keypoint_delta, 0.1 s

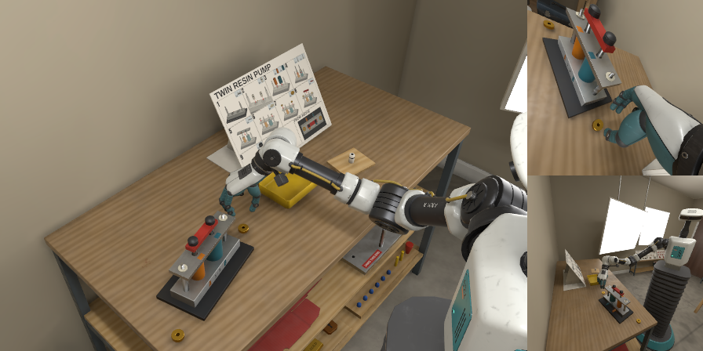R -59 974 961, 0 100 0, -98 0 -18, 38, tips 15 20 124, 23 73 125, 7 74 125, -10 40 65, -21 39 60. Base. Camera 1061, 0 66 75, 100 0 0

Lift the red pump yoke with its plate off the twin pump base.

R498439497499500497499500499t500500500i500500500r500500501l500500500 B500500500
